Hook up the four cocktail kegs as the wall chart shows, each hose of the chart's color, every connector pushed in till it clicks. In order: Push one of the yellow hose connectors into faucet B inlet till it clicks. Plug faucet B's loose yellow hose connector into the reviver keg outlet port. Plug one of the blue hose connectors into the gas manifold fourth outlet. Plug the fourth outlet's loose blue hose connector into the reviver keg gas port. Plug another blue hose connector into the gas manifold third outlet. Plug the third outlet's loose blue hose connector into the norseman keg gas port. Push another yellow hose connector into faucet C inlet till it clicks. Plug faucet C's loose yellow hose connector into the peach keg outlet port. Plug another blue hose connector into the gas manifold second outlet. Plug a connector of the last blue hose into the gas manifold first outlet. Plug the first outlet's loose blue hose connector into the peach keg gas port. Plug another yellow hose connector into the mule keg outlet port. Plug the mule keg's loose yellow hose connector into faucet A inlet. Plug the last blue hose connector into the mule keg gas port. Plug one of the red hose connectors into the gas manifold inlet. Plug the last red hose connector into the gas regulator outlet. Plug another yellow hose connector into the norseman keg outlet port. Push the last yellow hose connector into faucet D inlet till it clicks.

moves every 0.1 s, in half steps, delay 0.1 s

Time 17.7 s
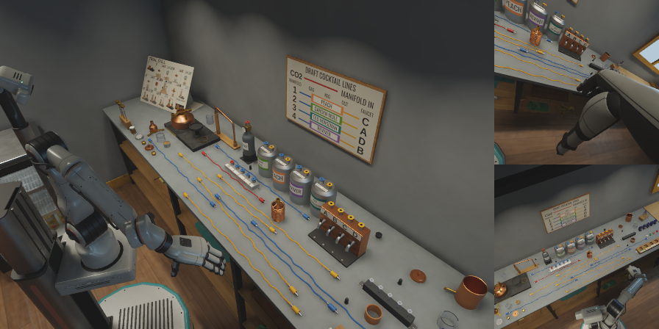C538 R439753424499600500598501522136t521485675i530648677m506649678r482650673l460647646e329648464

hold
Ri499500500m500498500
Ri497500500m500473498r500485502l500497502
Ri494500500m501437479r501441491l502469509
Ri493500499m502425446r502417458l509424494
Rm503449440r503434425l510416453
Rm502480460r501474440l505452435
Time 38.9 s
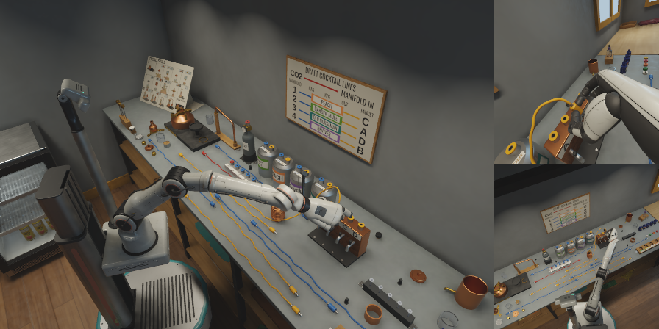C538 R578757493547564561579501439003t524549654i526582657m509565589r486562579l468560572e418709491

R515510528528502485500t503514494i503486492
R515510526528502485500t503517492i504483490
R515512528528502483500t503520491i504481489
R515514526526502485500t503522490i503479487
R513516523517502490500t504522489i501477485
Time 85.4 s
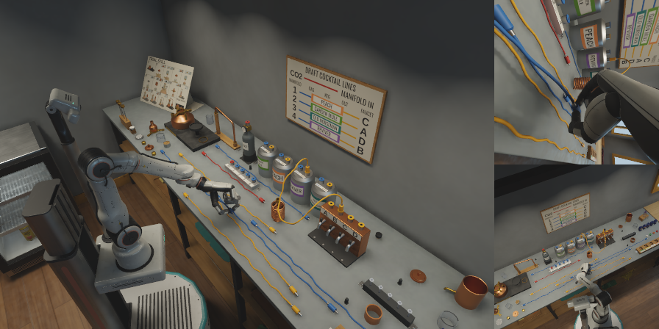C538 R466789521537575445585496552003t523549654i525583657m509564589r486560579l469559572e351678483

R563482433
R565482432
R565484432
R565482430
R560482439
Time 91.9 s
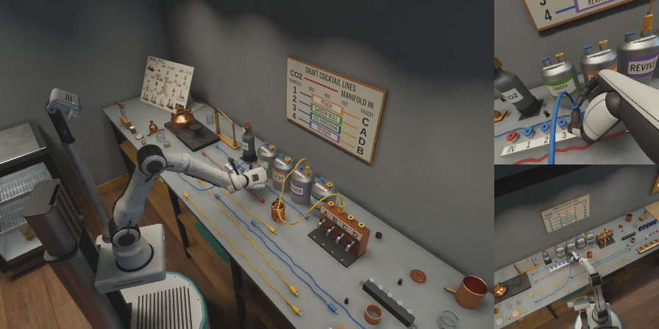C538 R488793598486565575598497521004t525548655i526582657m509564589r486562579l468560572e394691504

R498506498
R498506498
R498506498t500513494i502489495
R500506498t501515492i503487493
Rt500513494i502489495
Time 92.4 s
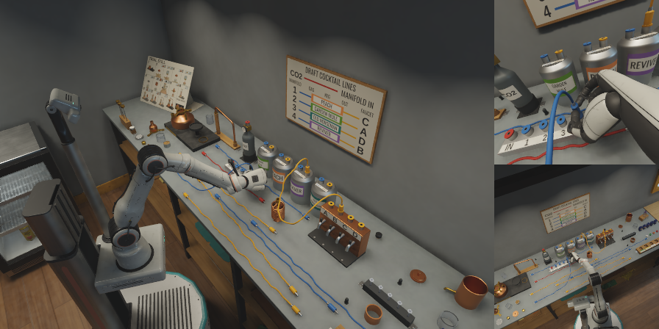C538 R488795598486565574598498521004t525548655i526582657m509564589r486562579l468560572e394692504

Rt500515492i502487493
Rt500518491i502485492
Rt501520490i503482491
Rt501523488i504480489
Rt502525487i505478487
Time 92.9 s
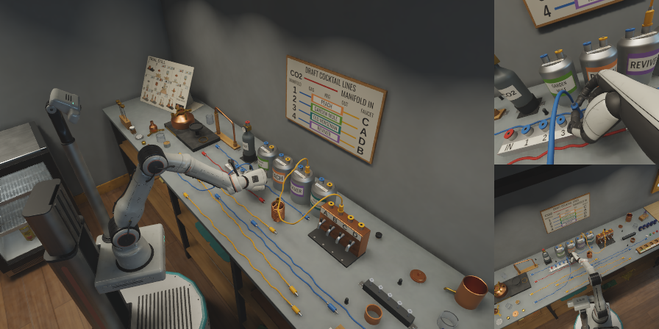C538 R488795598486565574598498521004t525548654i526582656m509564589r486562579l468560572e394692504

R498494498
R498484498
R500484498t502524487i505479488
R500490498t501520489i503483490m500501499r500500499
Rt501516492i503486493m500501498r500501498l500501499
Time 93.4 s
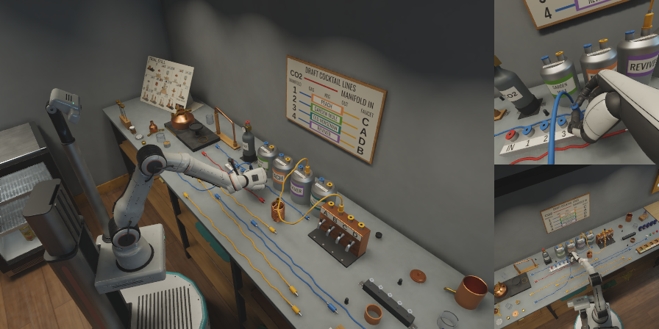C538 R488793598486565574598498521004t524548655i525582657m509564589r486562579l468560572e394691504

Rt500511494i502490495
Rm500499500r499500500
Rr500500501l501499501
R498498500502500502500
R500500502504500504500
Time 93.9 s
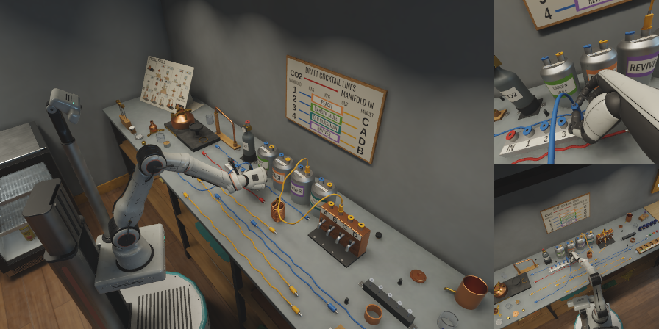C538 R488793598486565574598498521004t523548654i526582657m509564587r486562578l468560571e394691504

R502504502504500504500
R500504500m500500501r500499500
R498502498
R498504498
R498508498
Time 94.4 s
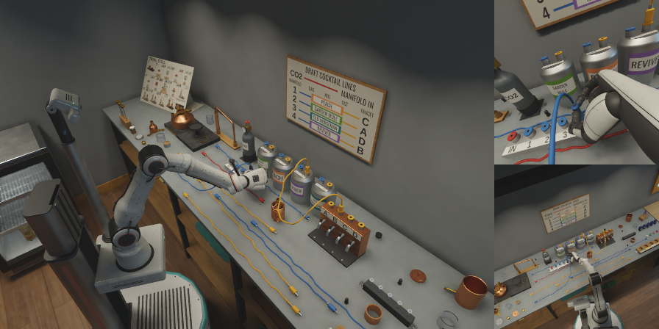C538 R488794599484563576598499521004t523548654i526582657m509564588r486561579l468560572e395692504

R498510498t502514494i502488494l501500501
R498510498t502516493i503485492m500500501
Rt502519492i503483491
Rt503521490i504481489
Rt502523489i504479488
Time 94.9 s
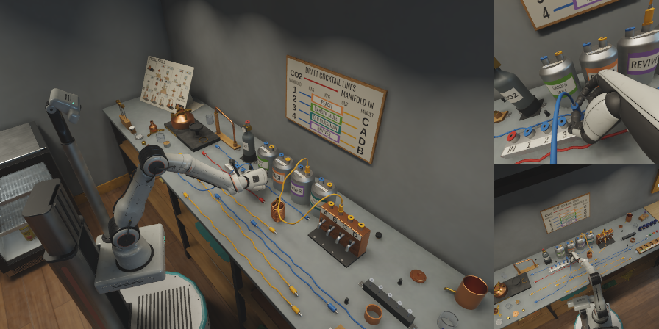C538 R489795599484563576598499521004t524548654i526582657m509564589r486561579l469559572e395692505

Rt503524488i504478487
hold
hold
R498498498
R498482498t503521489i504480489m500500499
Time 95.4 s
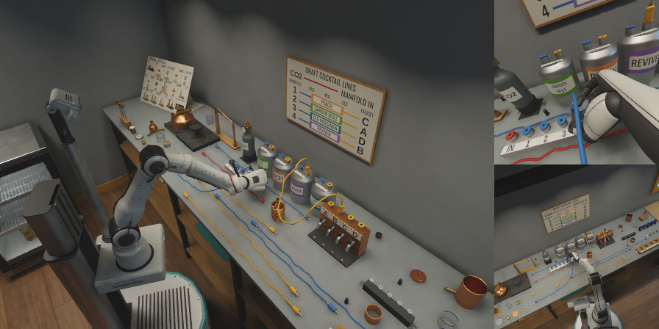C538 R488796599484563576598499521002t523550654i526582656m509564589r486561579l469559572e396693505

R498480498t502517491i503484491m500501498r499501499l500501499
Rt502513494i503488494m500501497r499502498l500501498
Rt502510495i502491495m500501499r499501498l500500499
R500498498m500500501r500500499
Rt501510495r500499501l501499501
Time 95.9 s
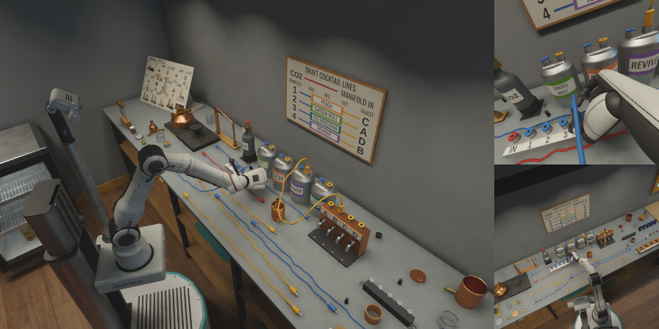C538 R488794599484563576598499521003t523549654i526582657m509565587r485562577l468560571e395692504

hold
R498498496494500499500
R500502496483500496500
R502502496481500494500t502512494i502490495m500499501
R500502496
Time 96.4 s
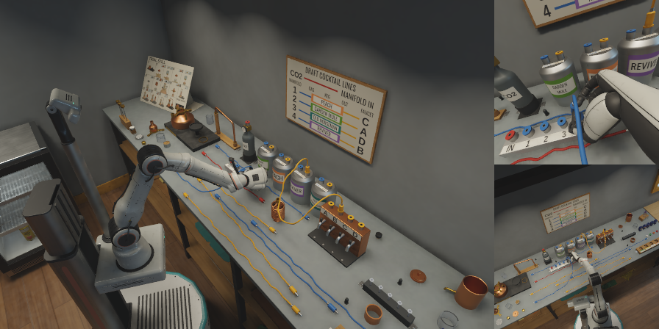C538 R489794598486569571598499521002t523549654i526582657m509565588r486561579l468559572e393691505

R498502496t502510495i501491495
R498504498
R500506498
R500508498t502512494i502490495l501500501
R498506498
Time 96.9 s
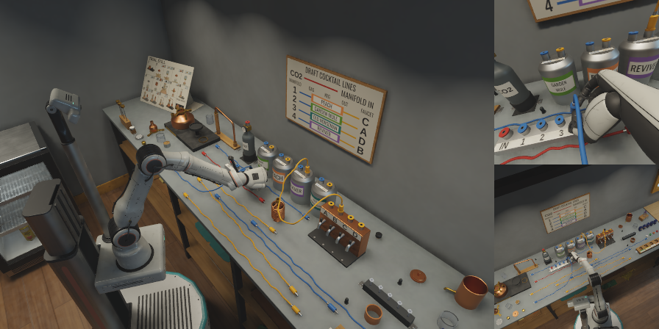C538 R489796598486571569598498521001t524550654i526581656m509564589r486561579l468559572e394692505

Rt502509497i502491496l501500500
Rt501507499i501492497
Rt500495505i499503504m500498512r500497511l502497509
Rt500499504i500499503m499498517r500496515l501496513
Rt500501502i500498501
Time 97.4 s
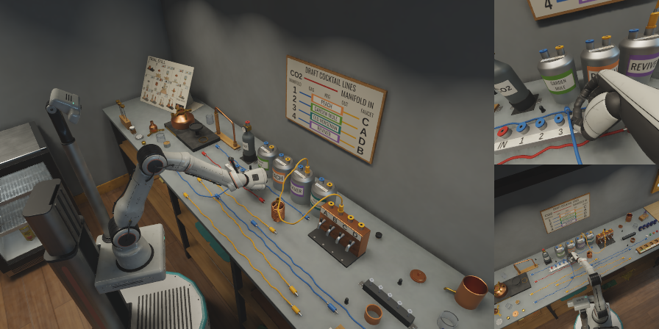C538 R489797598486571569598498521000t525556653i526576656m509561596r486558586l470557578e394692505

R500498498t500504500i501495499
Rt500505500i501495499m500501501
Rt500505500l501500500
Rt500505499i500496498
Rt500503498
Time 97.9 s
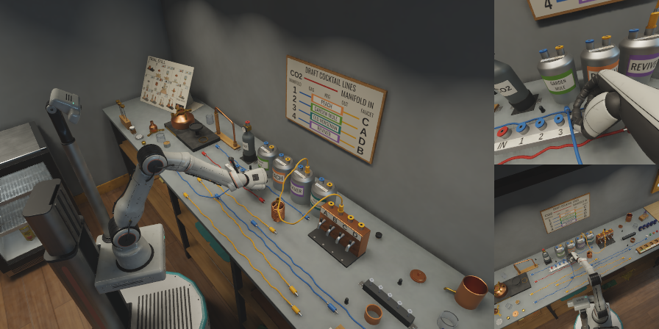C538 R489797598486571569598498521000t524558656i527575658m509562605r486557594l470555585e394692505

Rt502514491i502485490m500500497r500500497l500501498
Rt505526483i506475482m500500495r500500496l501500496
Rt506532478i505469476r500500496l501501496
Rm500500495r500500496l501501496
Ri506471477m500500496r500500496l501501496
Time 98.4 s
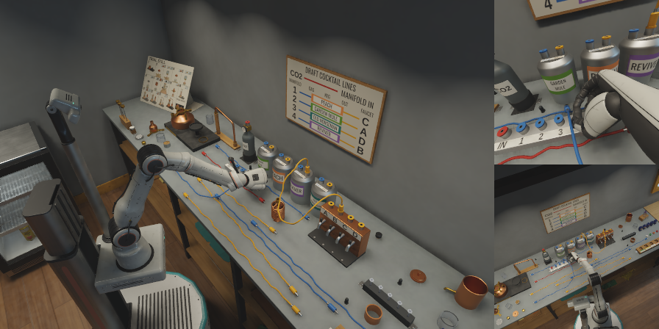C538 R489797598486571569598498521000t523560654i527573656m509562600r486557589l470556580e394692505

Rm500500496r500501496
Rm500500496r500501496l500501497
Rm500500496r500501496l500501497
Rm500500496r500501496l500501497
Rm500501496r500501497l500501497
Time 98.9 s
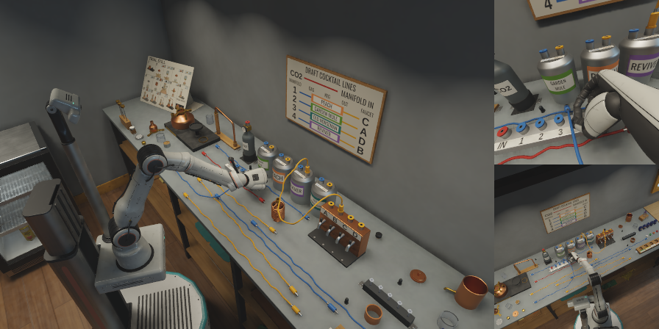C538 R489797598486571569598498521000t522560654i527573656m509562593r486558583l470558575e394692505

Rr500502498
Rm500502498r499502498l500501499
Rm500501499
Rr499502499
Rr500501499
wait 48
R505492489t507528482i506473480m500500501r500500501
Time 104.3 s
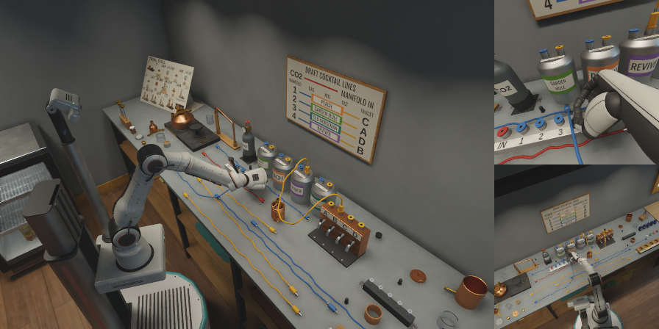C538 R489797598486571569598498521000t522560654i527573656m509564589r486561579l469560572e394692505

R513484476t505513491i503488490m500497505r500500504l502497503
R524476459t502494499i499507498m500498511r500495507l501497508
R525472451t502485502i498515500m500499513r500497511
R516460460500498498500t501486503i498514502l500499505
R499450476498494496500t500491502m500499504r500500506
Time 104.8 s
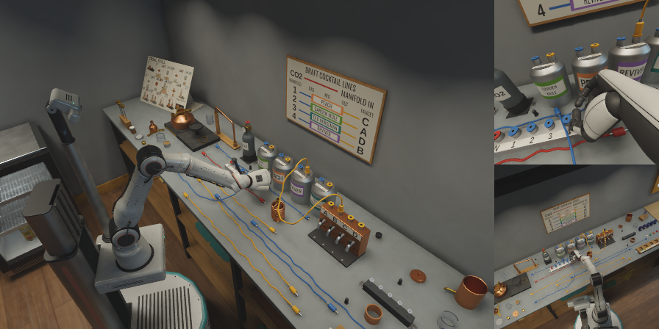C538 R494791589486571569598498522005t524547655i525586656m509562603r486557591l469556581e393690501

R472452487495484492500m500500502l500500502
R451464489493474489500l501500503
R437480495490470487500
R432492502490468485500
R433502510490466485500l500500501
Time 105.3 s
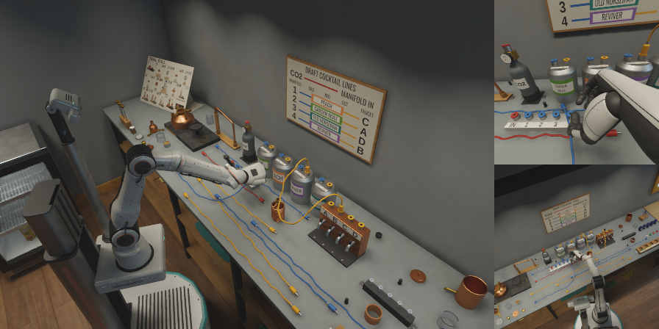C538 R481783587481578560590489543009t524545655i525589657m509562605r486557594l470556584e385685497

R437506511490466485500
R439506515492464485500
R446504518492464485500
R454500523490466485500
R463496528490466485500
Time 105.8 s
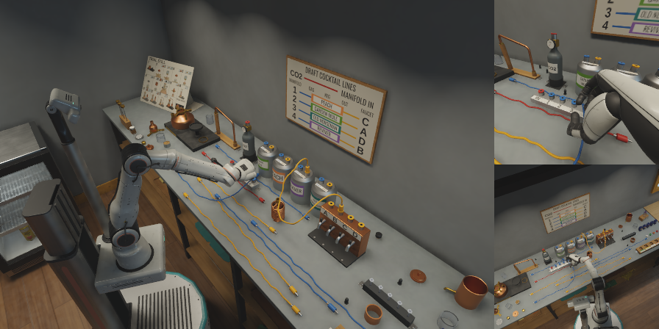C538 R466785591476586546570482569009t524545655i525589657m509562605r486557594l469556584e382684497

R474490533490464485500
R486484534490466487500
R494478539492466487500
R502474540492466487500
R509470541492468487500
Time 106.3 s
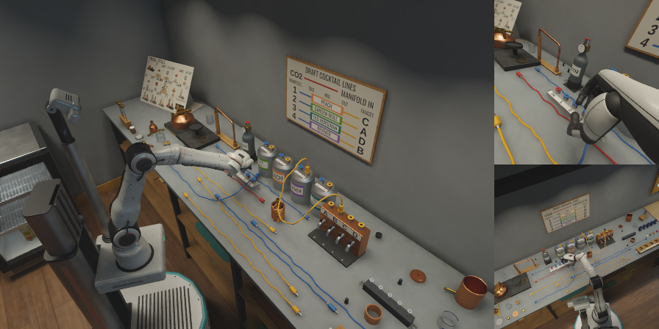C538 R463781600476592530541482589009t524545655i525589657m509562605r486557594l470556585e387687503

R511466545492468485500
R511468541492466485500
R508472537492466485500
R504474534492468487500
R495476531492468487500
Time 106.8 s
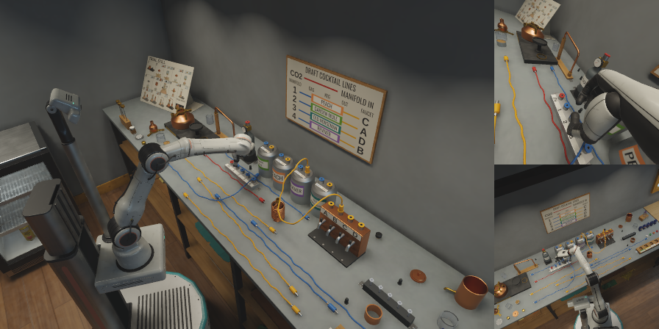C538 R466774611482597515508486599009t524545655i525589657m509562605r486557594l470556585e395695512

R487482526494468485500
R481484524494466485500
R478486521492468487500
R476488519492470487500
R474488517495472489500
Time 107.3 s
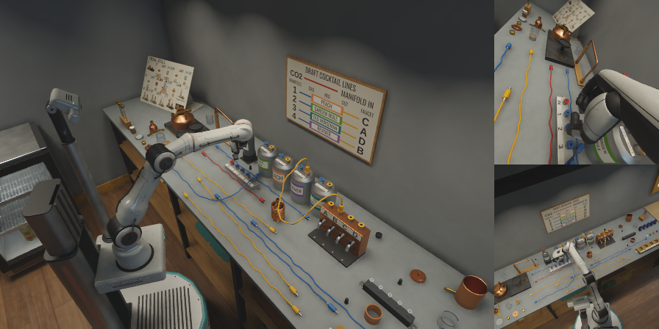C538 R462770617493600504477494597009t524545655i525589657m509562605r486557594l470556585e398700519

R476488515495476491500
R481488510495482492500
R483490508497486494500
R491494505498492496500
R496498500
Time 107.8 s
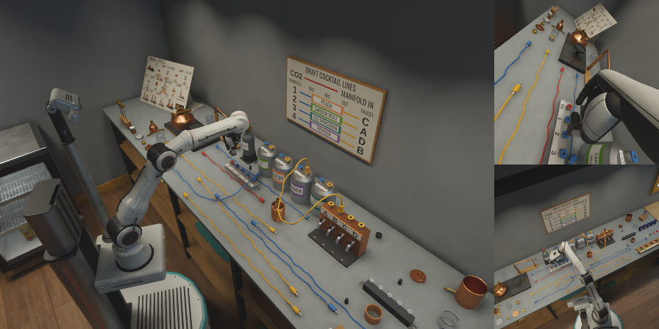C538 R458768620500600500461500592009t524545655i525589657m509562605r486557594l470556585e398702523

hold
hold
B500499500
B499491500
B497476500
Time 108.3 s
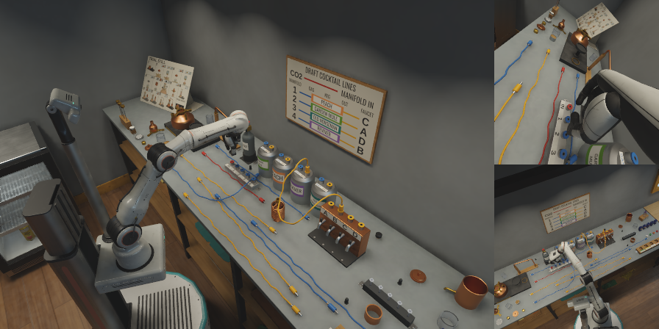C538 R458769619500600499461501592009t524545655i525589657m509562605r486557594l470556585e398702522

B495460500
B493450500
B493449500
B495457500
R498500502 B497470500
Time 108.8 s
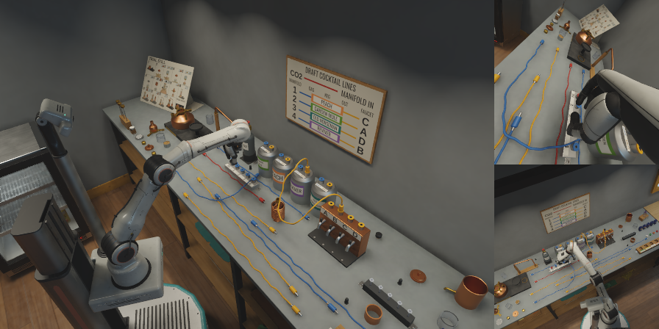C538 R460768594500600500461500592009t524545655i525589657m509562605r486557594l470556585e400702498

B498485500
hold
hold
hold
hold
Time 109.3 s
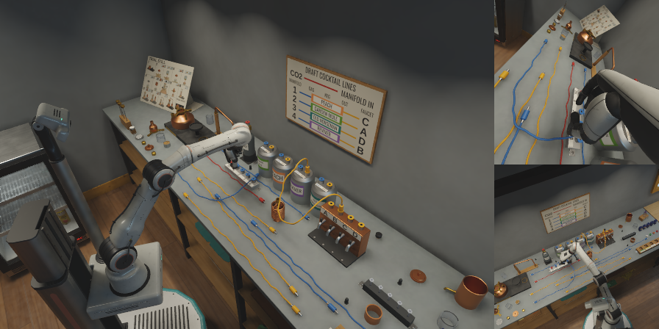C538 R461769591500600500461500592009t524545655i525589657m509562605r486557594l470556585e400702494

hold
R498500498
R498512498e500514502
R498526498e500532502
R500540496e502544500
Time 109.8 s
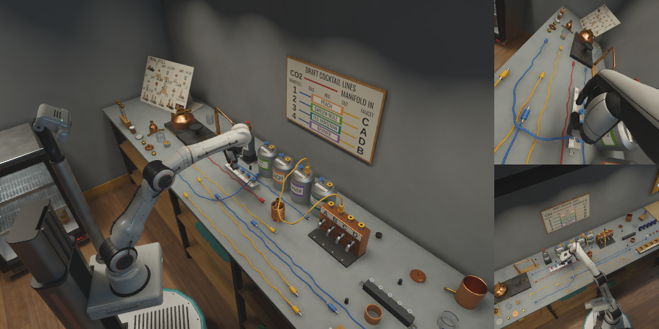C538 R461772591500600500461500592009t524545655i525589657m509562605r486557594l470556585e400705494

R500548498e500544500
R498550498e500544500
R498542498e500542500
R498536496e500542500
R500538496e500544500
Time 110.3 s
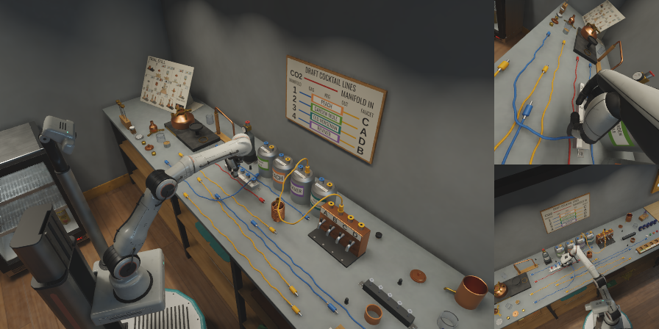C538 R461785591500600500461500592009t524545655i525589657m509562605r486557594l470556585e400717494

R500536498e502544502
R498528498e502542502
R498512498e500526502
hold
hold
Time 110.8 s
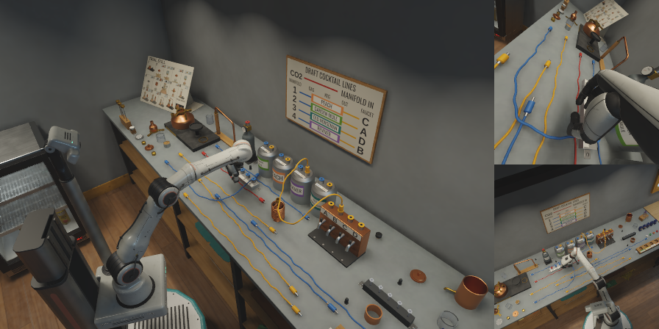C538 R461790591500600500461500592009t524545655i525589657m509562605r486557594l470556585e400725494

hold
hold
R498484496
R498470496
hold
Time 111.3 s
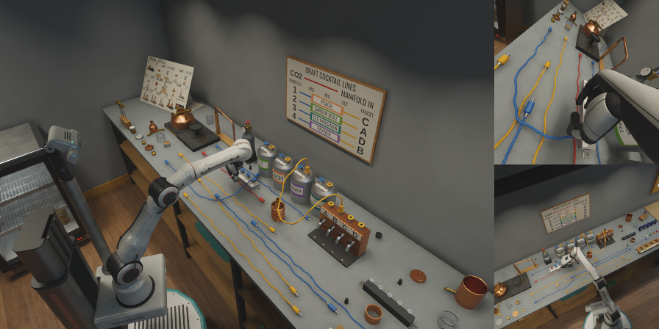C538 R461788591500600500461500592009t524545655i525589657m509562605r486557594l470556585e400724494

R500500498
R500518498
R498522498
R498514498
hold
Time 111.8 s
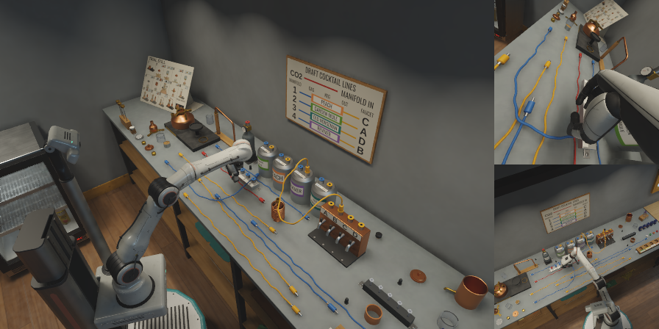C538 R461791591500600500461500592009t524545655i525589657m509562605r486557594l470556585e400725494

hold
hold
R515506486502490500500
R529514475502482500500
R537520470500480500500
R535518472500478500500
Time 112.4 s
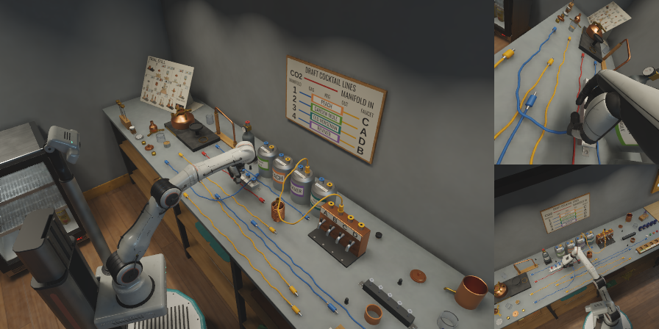C538 R465793588500600501453500588009t524545655i525589657m509562605r486557594l470556585e406729495

R535518472498478500500
R535518472498480500500
R518510484500488502500
R505502493
R498498498
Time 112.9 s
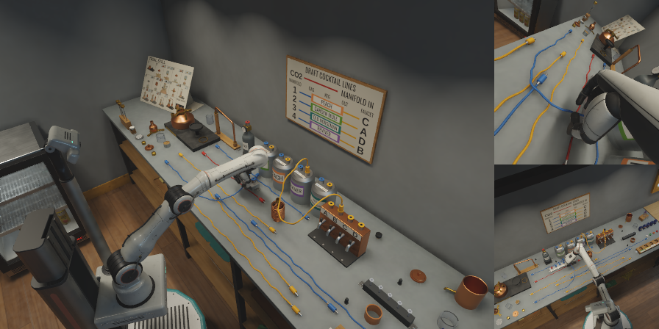C538 R473797582500600501440499580009t524545655i525589657m509562605r486557594l470556585e414739497

hold
hold
hold
R495510494498498498500
R491522493
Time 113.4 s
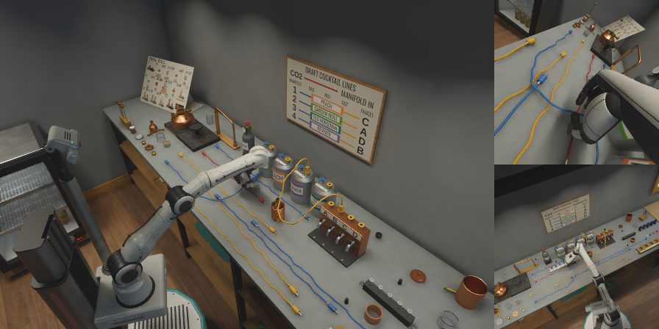C538 R473798582500600500439500580009t524545655i525589657m509562605r486557594l470556585e413739497

R489528493
R493524493
R495518494
R498514496
R500508498
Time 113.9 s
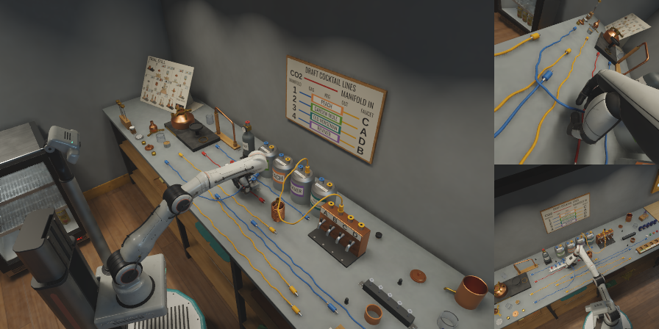C538 R471805581500600500439501579009t524545655i525589657m509562605r486557594l470556585e412737496

hold
hold
R498498498
Rt500503500i500497500
Rt500505500i500495500
Ri501495500
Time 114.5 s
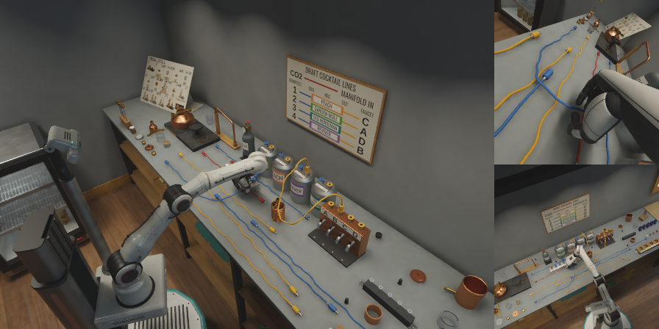C538 R471806581500600500439500579005t524547655i525586657m509562605r486557594l470556585e412737496

Rt500503500i501494500
Rt500503500i501494500
Ri500494500
Rt500503500i500494500
Rt500504500i501494500
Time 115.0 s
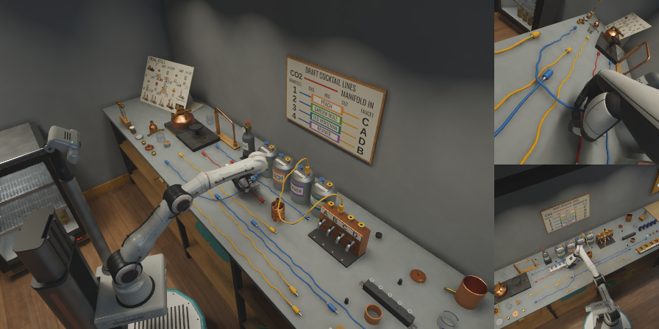C538 R471806581500600500439500579000t524552655i526578658m509562605r486557594l470556585e412737496

Rt500505500i501494499
Rt500506499i501493498
Rt500504497i501495497
Rt500506496i501492496m500500497r500501497l501500497
Rt501509495i502490494m500499495r500500496l501501496
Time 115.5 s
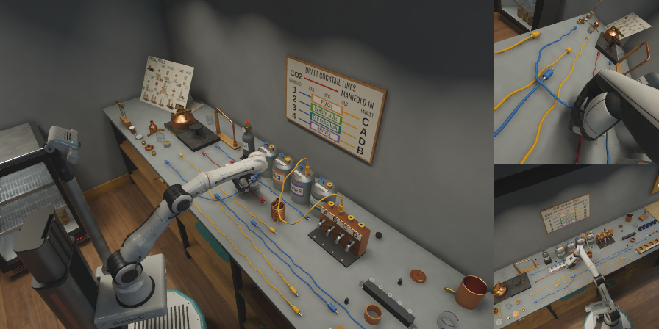C538 R471806581500600500439500579000t525553656i526575658m509562604r486557593l470556584e412737496

Rr500500496
Rm500500495r500500496l501501496
Rm500500495r500500496
Rm500500496r500501496l500501497
Rm500500496r500501496l500501497
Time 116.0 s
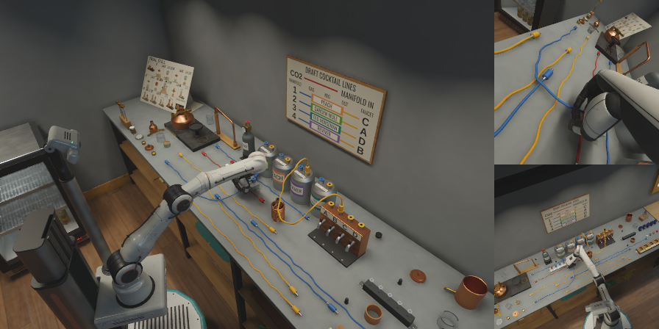C538 R471806581500600500439500579000t525553655i527575658m509561596r486557586l470557578e412737496

Rm500500496r500501496l500501497
Rm500500496r499501496l500501497
Rm500501497r499501497l500501497
Rm500502498r499502498
Rm500502498r500502498
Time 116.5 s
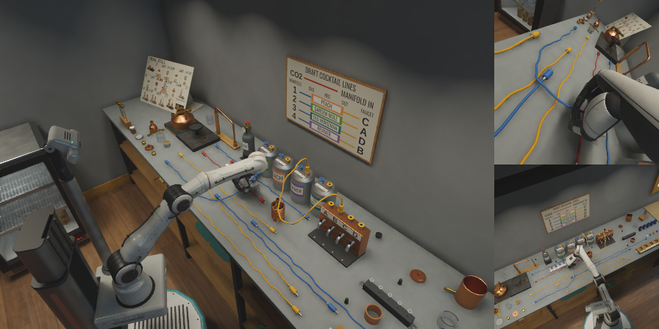C538 R471806581500600500439500579000t525553655i527575658m509563590r486560580l469559573e412737496

Rm500502499l500500499
Rr500502499
R500494498
R500482498
R498468496
R498458496
R498456496
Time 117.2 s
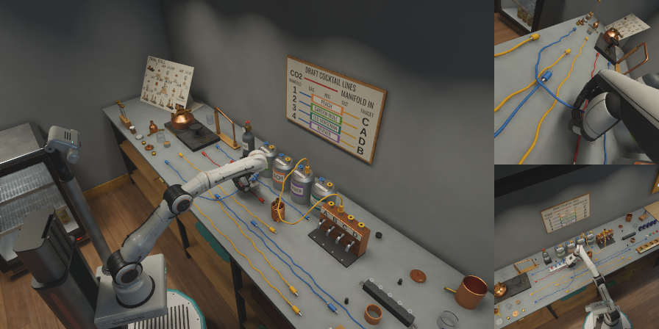C538 R471801581500600500439500579000t525553655i527575658m509564589r486561579l469559572e412737496

R495450492
R491442489
R488434485
R486430483
R486428483
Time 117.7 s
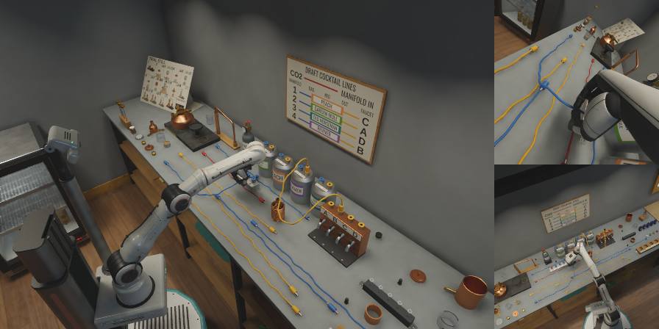C538 R470786579501600500439500579000t525553655i527575657m509564589r486561579l469559572e410734495

R486426483
R486428481
R486434483
R491458489
R495486494
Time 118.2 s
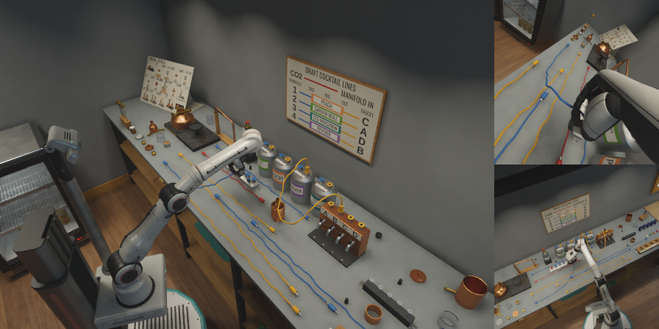C538 R466768575501600500439500579000t525553655i527575657m509564589r486561579l469559572e410732494

hold
hold
hold
hold
hold
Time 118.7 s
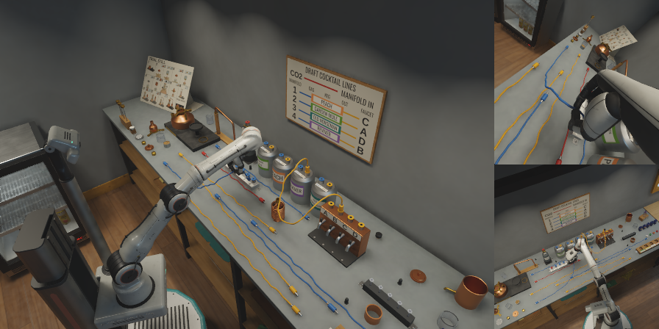C538 R466768575500600500439500579000t525553655i527575657m509564589r486561579l469559572e410733494

R498500496
hold
hold
hold
hold
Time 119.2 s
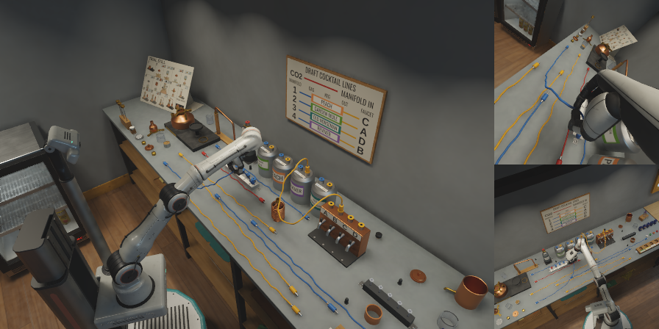C538 R466768575500600500439500579000t525553655i527575657m509564589r486561579l469559572e410732494

hold
hold
hold
hold
hold
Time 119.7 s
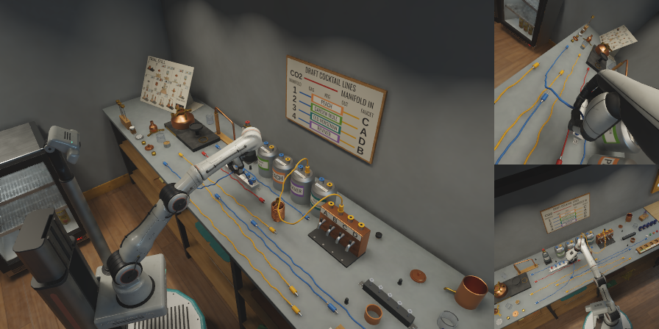C538 R466768575500600500439500579000t525553655i527575657m509564589r486561579l469559572e410732494

hold
R492496485500510500500
R485494472500522500500
R480488464502526500500
R477490458502530498500
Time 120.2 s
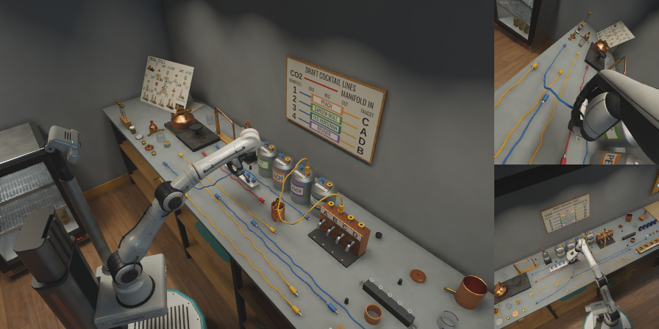C538 R464768571500600499448501585000t525553655i527575657m509564589r486561579l469559572e401721486

R475494455502534498500
R473492453502538500500
R475492453502538500500
R479494452500536500500
R481496454500536500500
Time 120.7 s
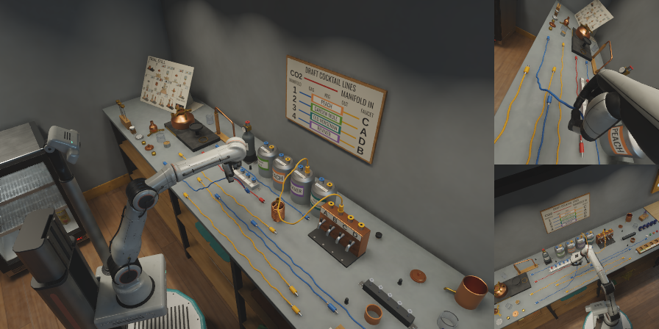C538 R458767559500600500479500598000t525553655i527575657m509564589r486561579l469559572e382706471

R481498456500536498500
R483500458500536498500
R486502461500536500500
R490506461500536500500
R490506461500536498500
